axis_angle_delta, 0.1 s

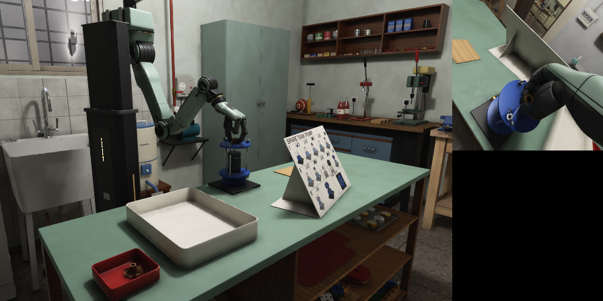R 87 -556 216, 0 0 -100, 11 -99 0, 18, tips 20 38 148, 31 74 149, 7 76 150, -13 52 68. Base. Camera -1015 -1227 457, 82 53 -22, 55 -84 0

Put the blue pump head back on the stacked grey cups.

position: -0.1 0.1 -0.3; rotation: 0.02 0.00 1.00 0.9; gripper: 0.4; thumb: 0.3 2.7 -1.1; index: -0.2 -1.2 -0.4; middle: 0.0 -1.4 -0.6; ring: 0.0 0.0 0.0
base: 0.0 0.0 0.0
